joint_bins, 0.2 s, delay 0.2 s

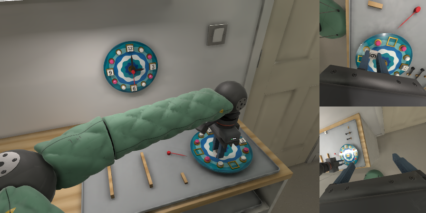R joints 6 103 17 121 106 -81 46, 596 -506 351, 36 10 -93, -17 -97 -17, 110. L joints 91 17 -92 105 -90 89 -15, 663 -138 78, 0 1 -100, 97 -23 0, 21. Torso joints 602. Camera 329 244 583, 73 -38 -57, -47 -88 -2

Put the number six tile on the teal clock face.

128 128 128 128 128 128 128 255 126 124 127 129 126 127 133 0 128
